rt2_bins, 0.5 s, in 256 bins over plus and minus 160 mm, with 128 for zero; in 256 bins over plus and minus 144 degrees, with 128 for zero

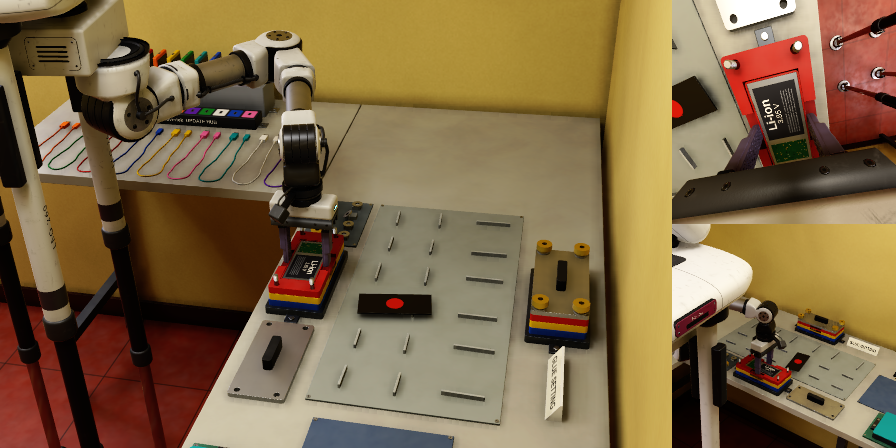R 572 -74 55, 0 -1 -100, -99 11 0, 62. Base. Camera 827 -1415 929, -13 85 -51, 99 12 -4

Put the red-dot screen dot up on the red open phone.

0 128 128 128 128 128 128 77 128 128 128
